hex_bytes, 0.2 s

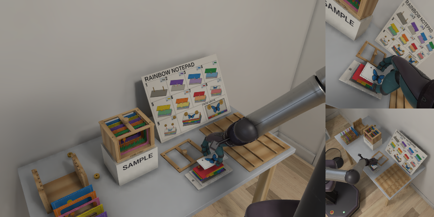R 176 734 727, -1 100 0, -52 0 86, 47, tips 16 15 124, 24 77 125, 6 77 125, -10 41 61, -22 40 55. Base. Camera 811, -1 57 82, 100 1 0

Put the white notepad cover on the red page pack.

84C806873800800800AB7800800800800800800800800800800800800800800800800800800
